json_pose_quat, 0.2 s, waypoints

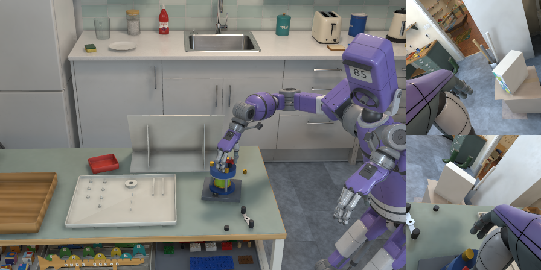R 501 -275 161, 0 0 -100, 82 57 0, 70, tips 17 5 124, 24 90 125, 6 91 125, -10 41 66. L 362 385 397, 0 0 -100, -94 -34 0, 96, tips 15 12 123, 21 -106 124, 4 -106 125, -13 -107 122. Base. Camera 1018 1305 1169, -22 -86 -47, -97 24 2
{"right": {"position": [0.501, -0.275, 0.161], "rotation": [0.001, -0.465, -0.885, 0.001], "gripper": 0.070, "thumb": [0.017, 0.005, 0.124], "index": [0.024, 0.090, 0.125], "middle": [0.006, 0.091, 0.125], "ring": [-0.010, 0.041, 0.066]}, "left": {"position": [0.362, 0.385, 0.397], "rotation": [0.001, -0.819, 0.573, -0.001], "gripper": 0.096, "thumb": [0.015, 0.012, 0.123], "index": [0.021, -0.106, 0.124], "middle": [0.004, -0.106, 0.125], "ring": [-0.013, -0.107, 0.122]}, "base": [0.000, 0.000, 0.000]}

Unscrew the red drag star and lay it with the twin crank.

{"right": {"position": [0.497, -0.288, 0.161], "rotation": [-0.002, -0.467, -0.884, 0.000], "gripper": 0.071, "thumb": [0.016, 0.003, 0.124], "index": [0.024, 0.091, 0.126], "middle": [0.006, 0.090, 0.125]}, "left": {"position": [0.362, 0.385, 0.396], "rotation": [0.002, -0.818, 0.575, -0.002]}, "base": [0.000, 0.000, 0.001]}
